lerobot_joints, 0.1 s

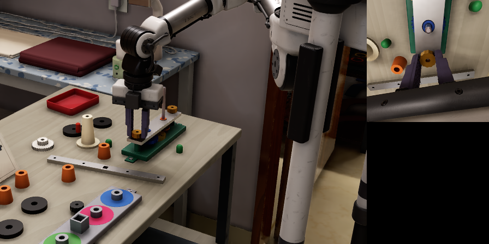R joints 42 105 -100 130 -84 72 145, 584 137 67, 0 1 -100, -86 -51 -1, 24. Torso joints 622. Base. Camera -397 1015 716, 62 -66 -43, -71 -70 4
{"j1.pos": 41.7, "j2.pos": 105.5, "j3.pos": -99.7, "j4.pos": 129.9, "j5.pos": -84.2, "j6.pos": 72.5, "j7.pos": 145.3, "grip.pos": 22, "t1.pos": 622.4, "forward.pos": 0.0, "left.pos": 0.0, "turn_left.pos": 0.0}

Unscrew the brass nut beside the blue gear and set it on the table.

{"j1.pos": 41.7, "j2.pos": 105.1, "j3.pos": -99.6, "j4.pos": 129.8, "j5.pos": -84.4, "j6.pos": 72.8, "j7.pos": 142.3, "grip.pos": 0, "t1.pos": 622.5, "forward.pos": 0.0, "left.pos": 0.0, "turn_left.pos": 0.0}
